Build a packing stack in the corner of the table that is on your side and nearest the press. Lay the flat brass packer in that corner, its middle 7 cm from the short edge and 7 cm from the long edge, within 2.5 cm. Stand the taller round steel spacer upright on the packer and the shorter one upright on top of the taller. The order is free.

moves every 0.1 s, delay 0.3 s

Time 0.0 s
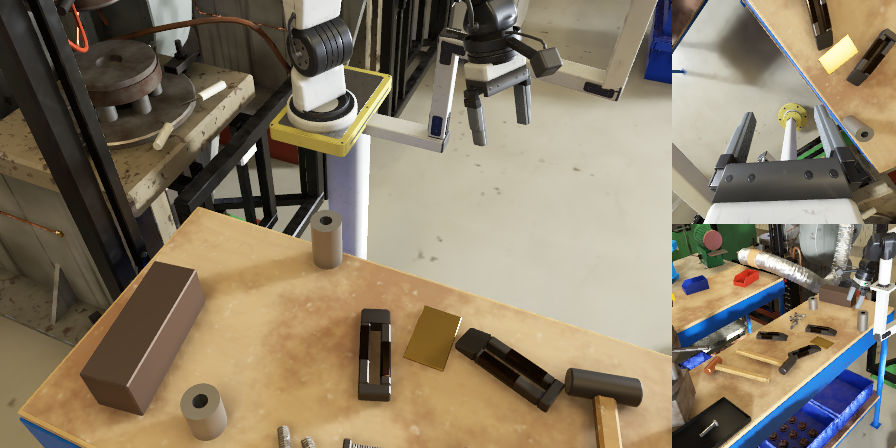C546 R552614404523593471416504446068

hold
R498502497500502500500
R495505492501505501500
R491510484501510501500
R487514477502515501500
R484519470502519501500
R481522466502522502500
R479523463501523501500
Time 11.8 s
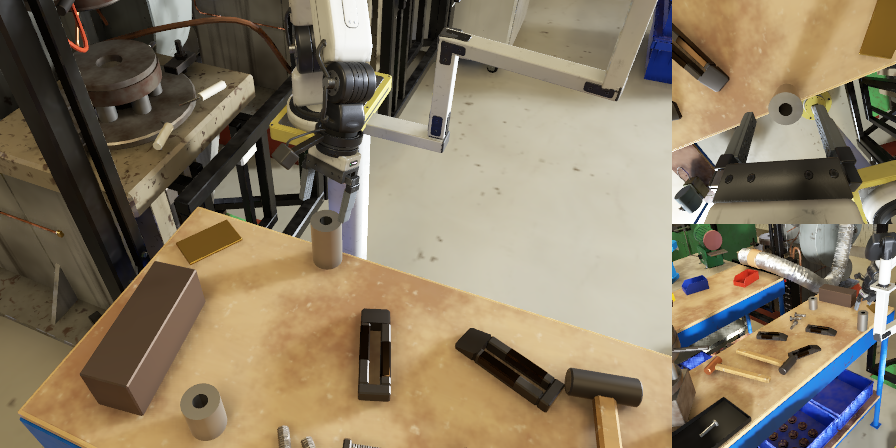C546 R490650406480595476423500564068

R500531500
R500531500
R500527500
R500520500
R500513500
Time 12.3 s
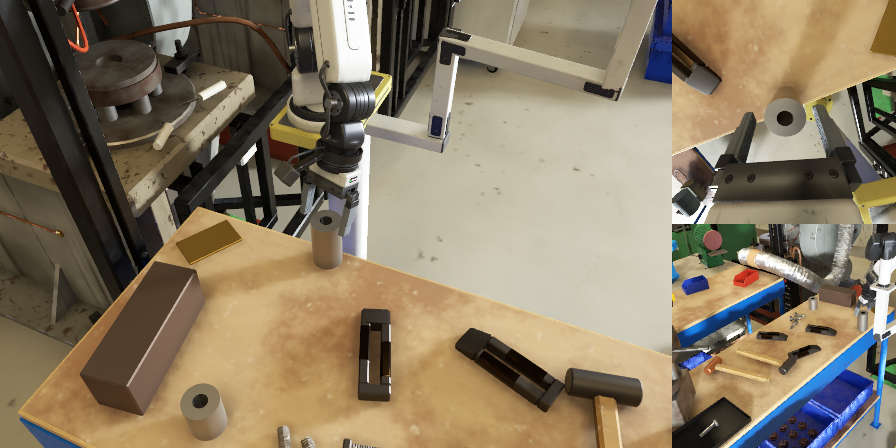C546 R490659406480595476423500564068

R500506500
hold
hold
R500500500500500500460
R500500500500500500460
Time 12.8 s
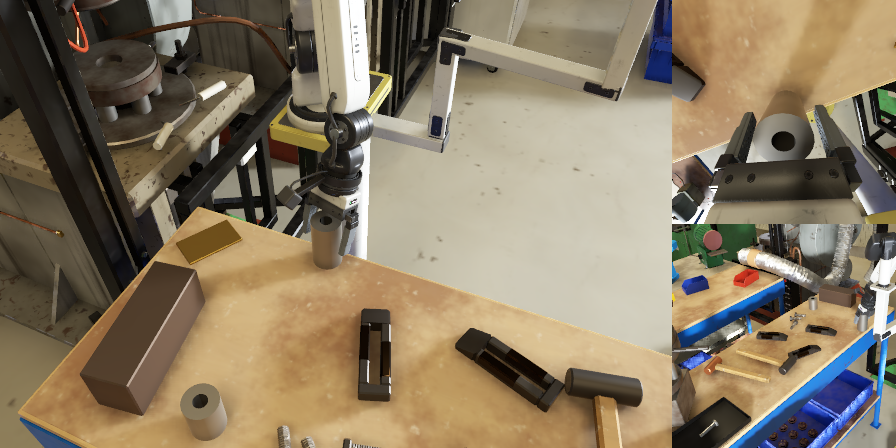C546 R490669406480595476423500564068

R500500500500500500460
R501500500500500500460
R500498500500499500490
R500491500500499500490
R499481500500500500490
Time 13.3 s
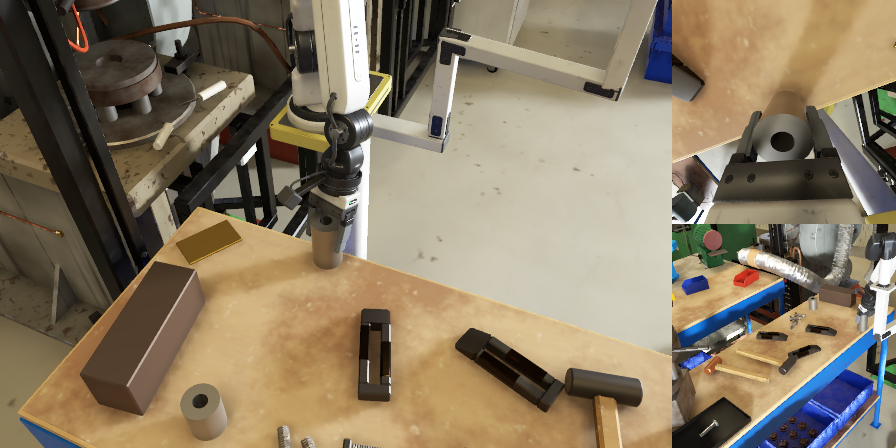C546 R490669406480595476423500564049

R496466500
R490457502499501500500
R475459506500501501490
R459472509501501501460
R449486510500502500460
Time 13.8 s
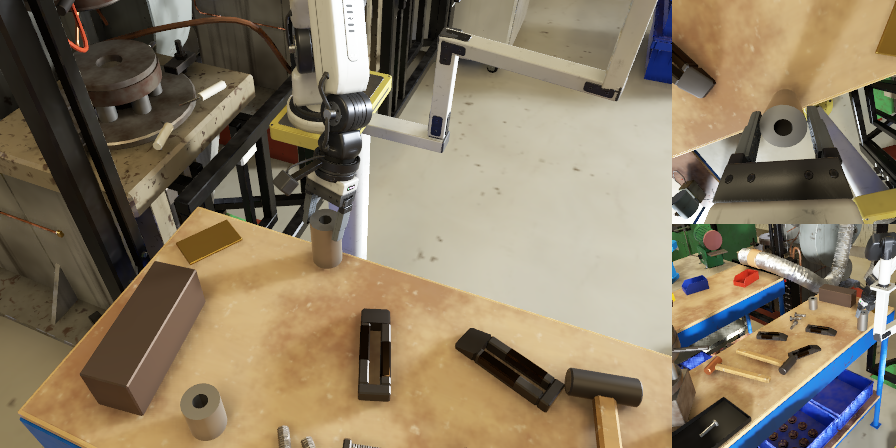C546 R488657406480595475423501564052

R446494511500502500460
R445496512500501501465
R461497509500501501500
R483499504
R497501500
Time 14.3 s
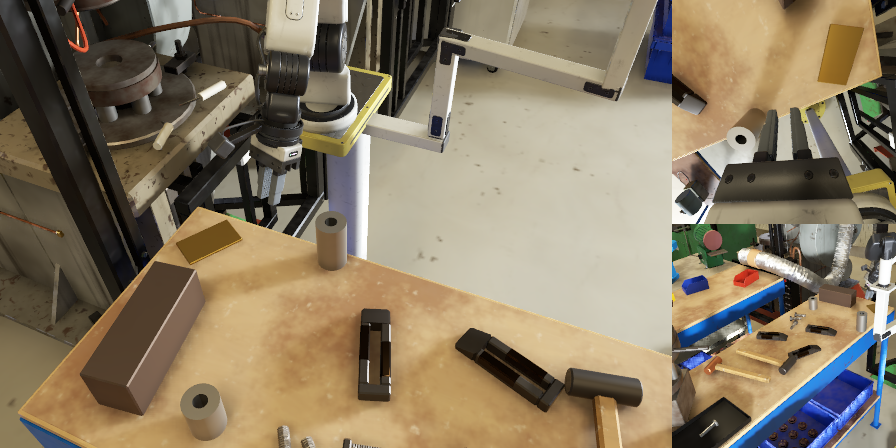C546 R463648411479595476425501566000

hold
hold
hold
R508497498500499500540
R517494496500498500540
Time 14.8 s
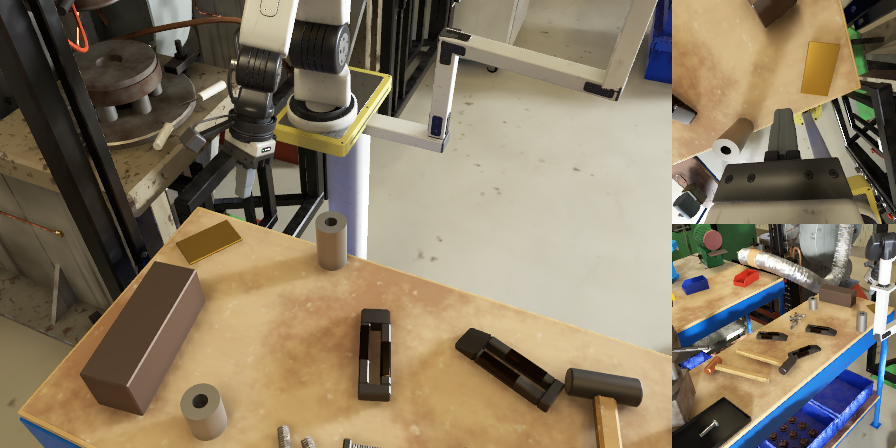C546 R459648412479595476425500567000

R529491494500497500540
R539489492501495499540
R548489490501493499528
R552493489501492499500
R548504490501493499500
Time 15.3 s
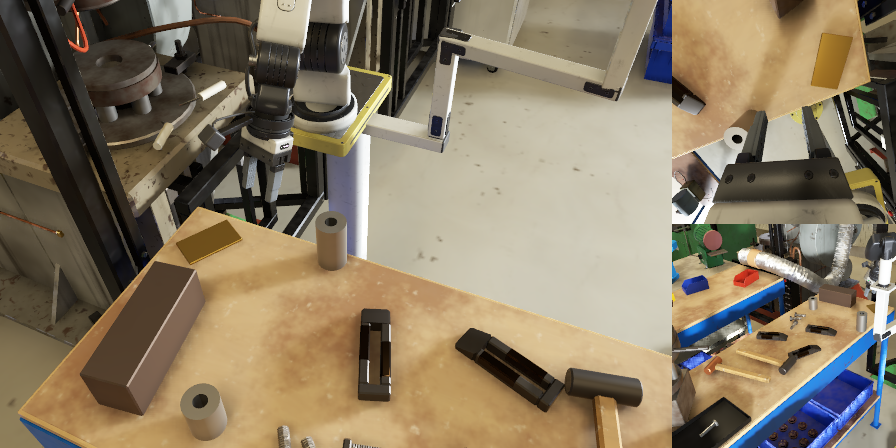C546 R468645410479595475423500564050

R539514492501494499500
R524518494500496499500
R511517497
R503511500
R501505500500499500500
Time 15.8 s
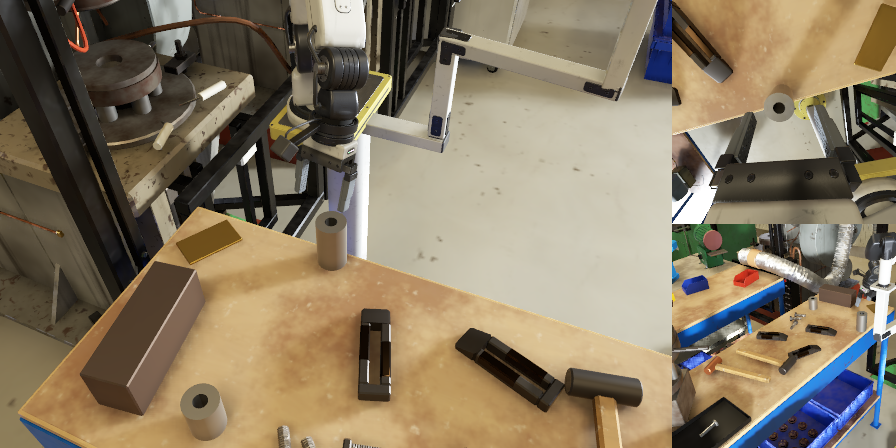C546 R491646406483595475416500554068

hold
hold
hold
R500506500
R500514500
R500524500
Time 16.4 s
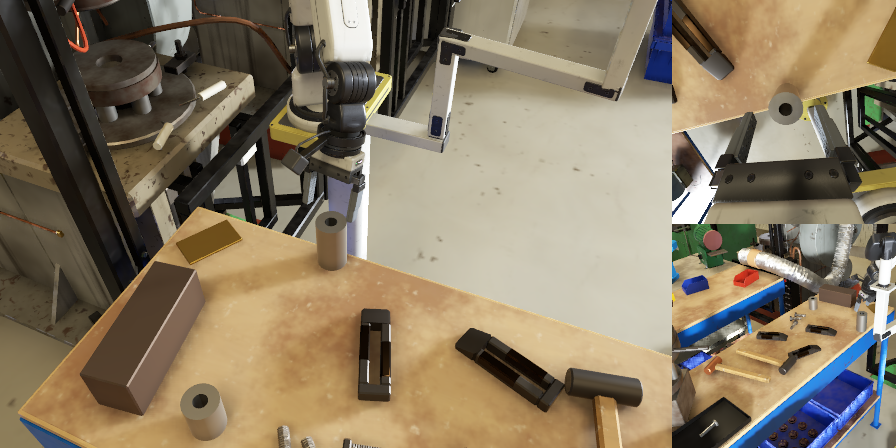C546 R492650405484595474415500553068

R500531500
R500532500
R500528500
R500520501
R500512501
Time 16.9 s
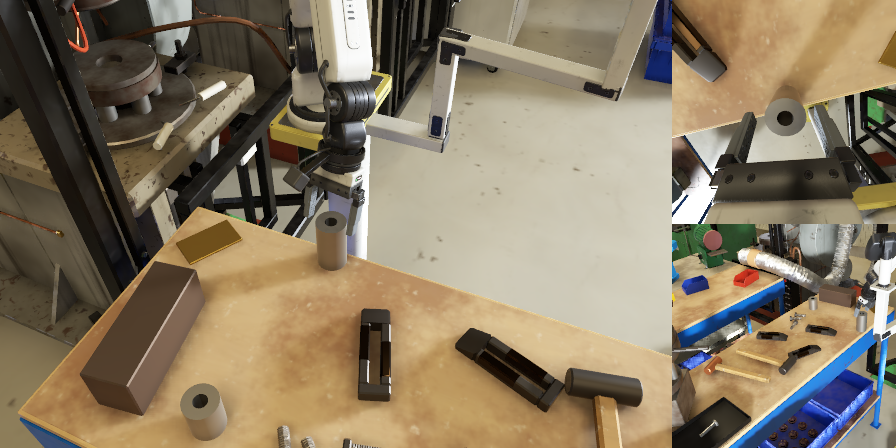C546 R492659405484595474415500553068

R500506500
R500502500
hold
hold
R500500500500500500460
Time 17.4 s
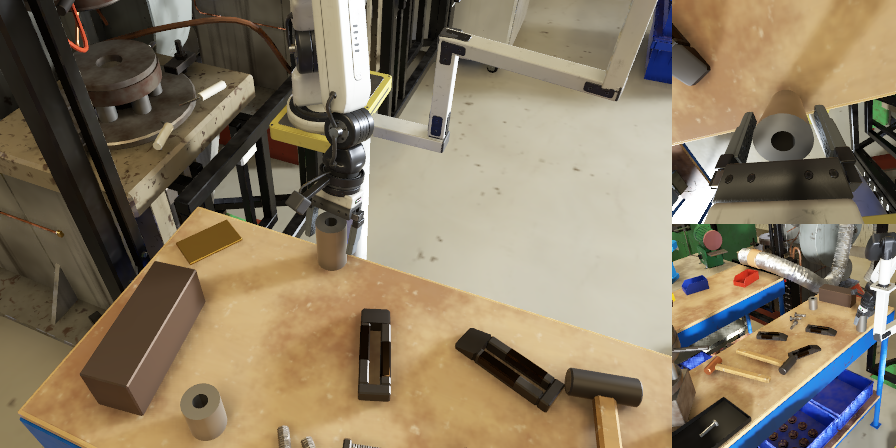C546 R492669405484595474415500553068

R500500500500500500460
R500500500500500500460
R500500500500500500460
R500499500500500500490
R500492500500500500490
R500484500500500500490
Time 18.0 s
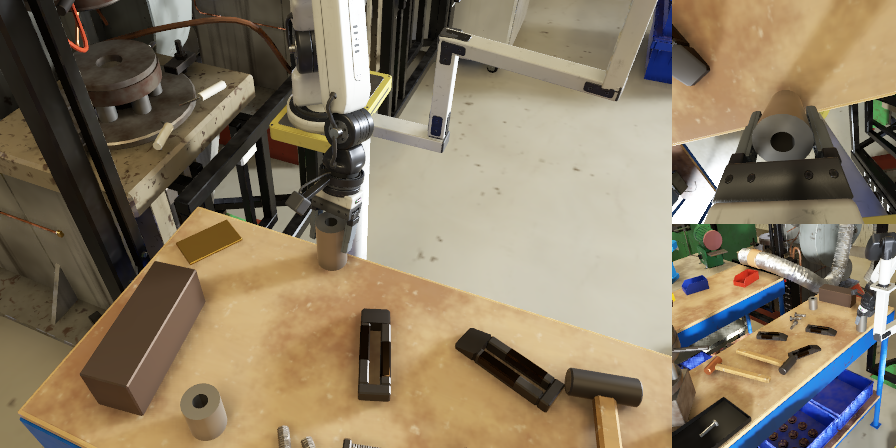C546 R492669405484595474415500553050

R498470499500501500500
R493459501500502500500
R482457504499502500500
R469464506499503500500
R458476508500504500500
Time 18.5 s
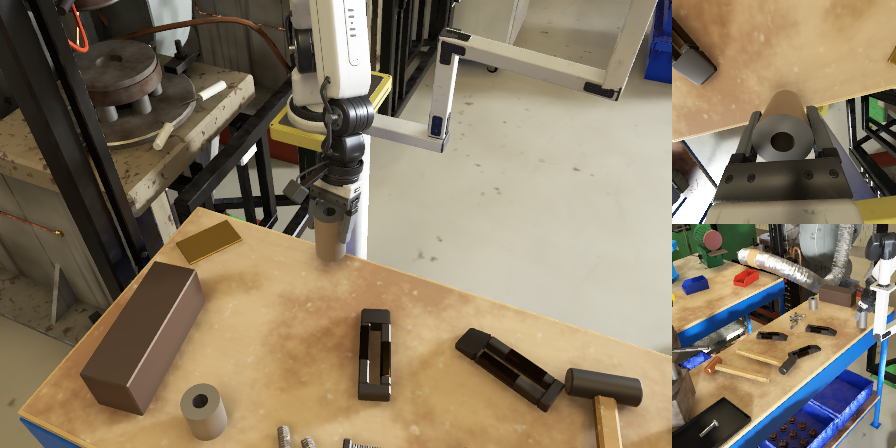C546 R491661406484596475416499554050

R453486509500505500500
R450492511500505500500
R450493511499505500500
R450493510499504501500
R450494510500504501500
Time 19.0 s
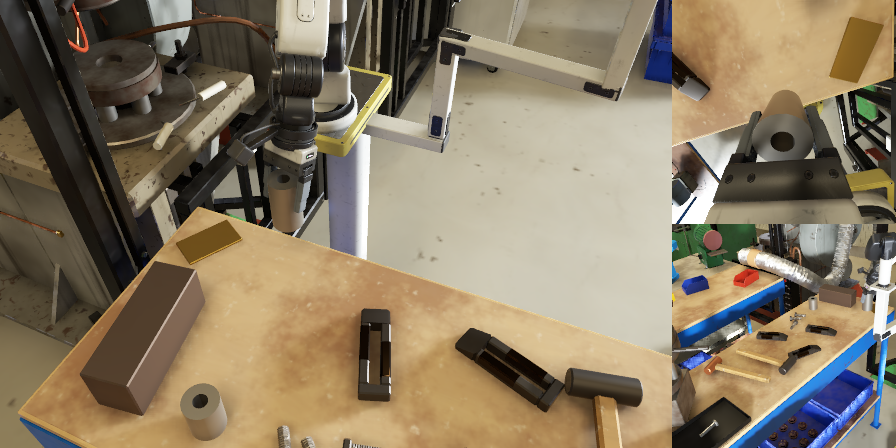C546 R470649410482596477420500560050

R451500510500504500500
R454508509500504500500
R466519506500504501500
R479526503
R491523502
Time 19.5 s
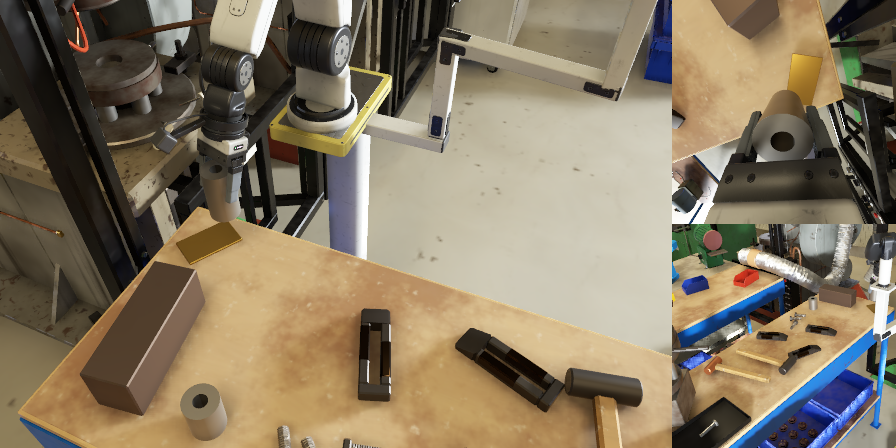C546 R446649415481596477424501565050

R497516501500501500500
R499506499
R500500499
hold
hold
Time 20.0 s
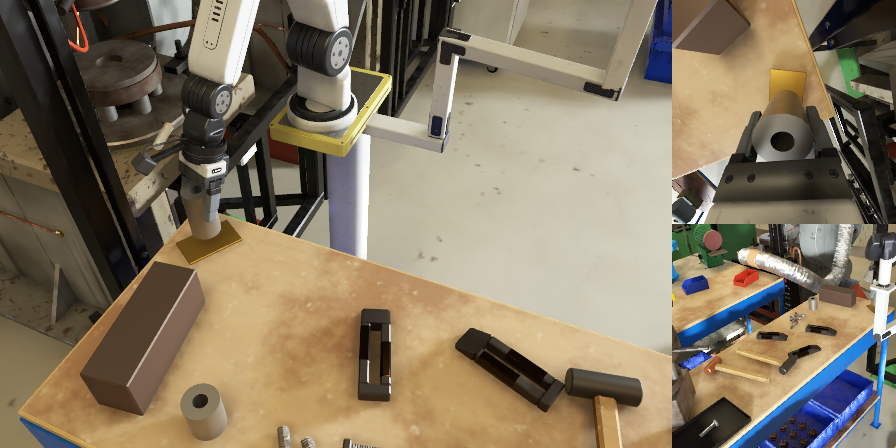C546 R438661416480596479427500568050

R500502501
R500508501
R501511501
R501509500
R501506500
R500502500
